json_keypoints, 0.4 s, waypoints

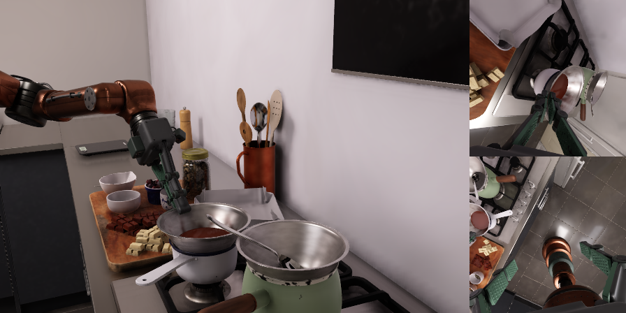R 510 25 1312, 0 0 -100, 0 -100 0, 138. L 608 422 1051, 58 -34 -74, 64 -37 67, 5. Camera 1047 -319 1388, -38 89 -27, 92 39 -2
{"right": {"points": [510.3, 24.6, 1432.2, 510.0, 103.5, 1312.2, 510.2, -54.4, 1312.2]}, "left": {"points": [538.2, 462.4, 1140.5, 615.7, 417.4, 1059.7, 599.8, 426.6, 1043.1]}}

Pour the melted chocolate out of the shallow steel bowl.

{"right": {"points": [509.9, 24.3, 1432.4, 509.7, 103.3, 1312.5, 509.9, -54.7, 1312.4]}, "left": {"points": [535.5, 473.8, 1183.4, 612.2, 429.4, 1101.9, 599.5, 436.8, 1088.3]}}
